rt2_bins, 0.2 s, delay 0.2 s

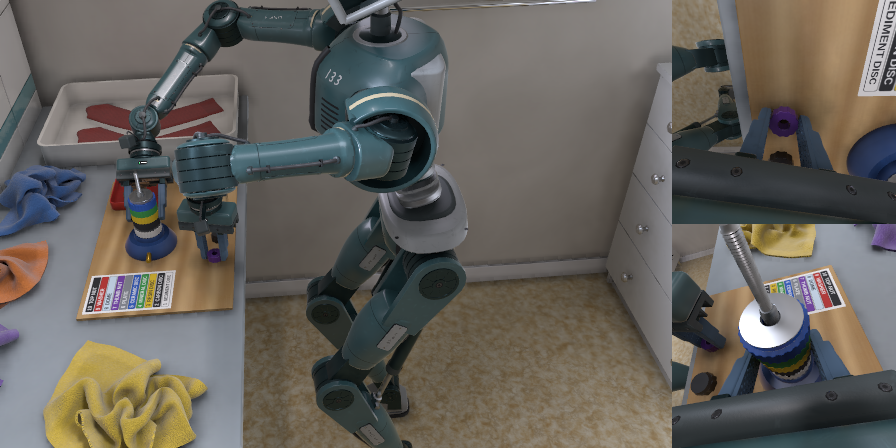R 519 23 89, 0 82 -58, 100 0 0, 55. L 381 93 30, -1 1 -100, 97 -25 -1, 31. Base. Camera 212 1245 1003, -6 -78 -62, -100 9 -2

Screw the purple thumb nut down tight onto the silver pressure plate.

0 128 129 128 128 128 128 92 128 128 161 128 128 131 202 128 128 128
